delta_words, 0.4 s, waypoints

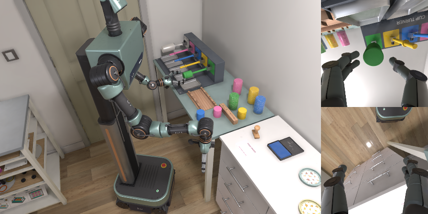R 124 1045 747, 0 100 0, 22 0 98, 126, tips 0 -75 146, 12 74 147, -12 74 147. L 52 1019 1468, 94 0 34, -33 -25 91, 69, tips 0 43 145, 12 -42 147, -12 -43 147. Base. Camera 1976, -7 66 74, 99 10 0

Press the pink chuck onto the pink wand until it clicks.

R right 0t500500500i500500500m500500500 L left 2 up 25 near 16 tipnear 8 ccw 10 tipleft 6 open 1t500501500i500499500m500499500
